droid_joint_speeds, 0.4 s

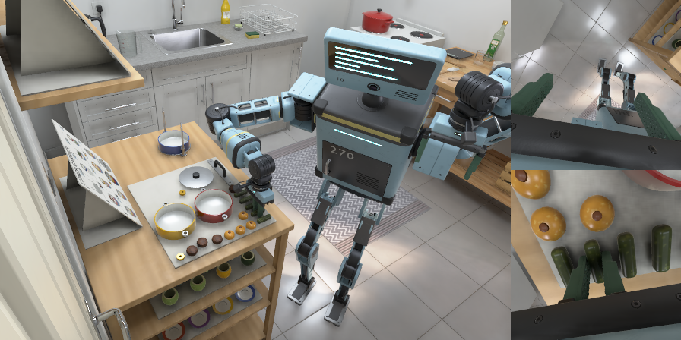R joints 94 56 -85 126 -105 87 93, 389 -234 22, 0 1 -100, -40 -92 -1, 17. L joints 18 140 40 106 147 -97 41, 341 266 435, 0 0 -100, 0 -100 0, 110. Torso joints 440. Base. Camera 1240 226 970, -69 -39 -62, -53 84 6

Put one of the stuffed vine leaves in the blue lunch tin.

[0.18, 0.26, 0.21, 0.14, 0.33, 0.17, -0.14, 0.85, 0.00, 0.00, 0.00, 0.00, 0.00, 0.00, 0.00, 0.00, 0.000, 0.000, 0.000, 0.000]
